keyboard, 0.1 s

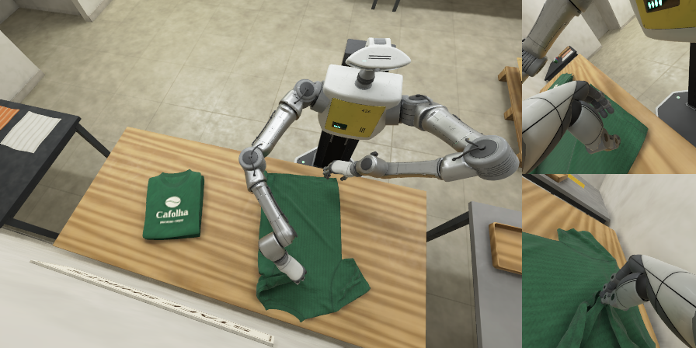R 81 1162 127, 7 100 -6, 73 -9 -68, 0, tips 18 47 135, 25 53 135, 9 56 138, -11 52 131. L 287 1097 544, 0 100 1, 89 1 -46, 43, tips 14 -21 134, 25 -80 135, 6 -80 135, -12 -81 131. Base. Camera 1220, -5 89 46, 100 6 0

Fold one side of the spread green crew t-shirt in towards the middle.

R> d5 s2 i1 e1
